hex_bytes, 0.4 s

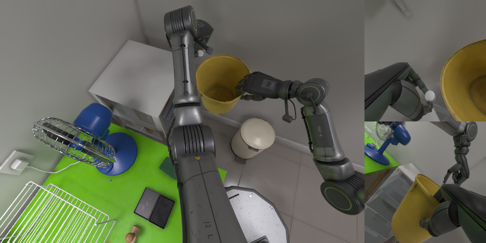R 224 599 390, -23 92 31, -86 -35 38, 0, tips 16 47 147, 22 64 149, 5 62 148, -15 63 145, -33 71 129. L 49 499 550, -8 98 20, -59 11 -80, 9, tips 18 -37 147, 19 -74 149, 8 -53 75, -12 -51 67, -26 -50 61. Camera 1542, -4 91 42, 100 4 0

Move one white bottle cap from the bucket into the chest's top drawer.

801801800800800800FFF80E7FF7FD81386683D8008008008008008007F57F18057197A0C169C35C5718FFF800800800800800800800800800800800800800800800
